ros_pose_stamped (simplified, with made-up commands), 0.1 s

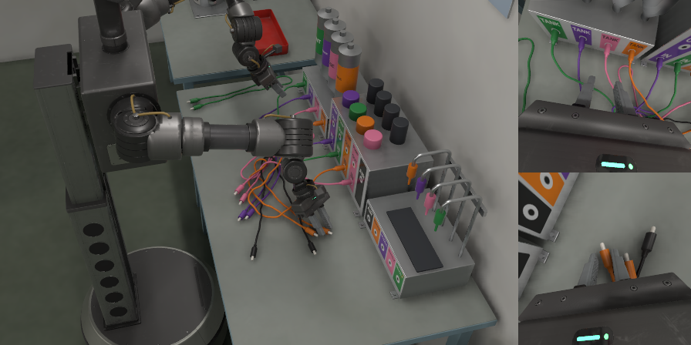R 560 -276 17, 35 -50 -79, -82 -57 0, 25. L 554 234 159, 57 0 -82, 0 -100 0, 34. Base. Camera 110 -1380 1420, 16 69 -70, 97 -23 -1
right_pose: {position: {x: 0.5602, y: -0.2759, z: 0.0175}, orientation: {x: 0.839, y: -0.439, z: 0.285, w: 0.148}}
right_gripper: {position: 0.0250}
left_pose: {position: {x: 0.5541, y: 0.2343, z: 0.1588}, orientation: {x: 0.954, y: 0.002, z: 0.299, w: 0.001}}
left_gripper: {position: 0.0343}
base: {forward: 0.0000, left: 0.0000, turn_left: 0.000}

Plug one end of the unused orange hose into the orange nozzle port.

right_pose: {position: {x: 0.5604, y: -0.2759, z: 0.0173}, orientation: {x: 0.839, y: -0.439, z: 0.285, w: 0.148}}
right_gripper: {position: 0.0000}
left_pose: {position: {x: 0.5542, y: 0.2338, z: 0.1588}, orientation: {x: 0.954, y: 0.002, z: 0.299, w: 0.001}}
base: {forward: -0.0001, left: 0.0000, turn_left: 0.000}
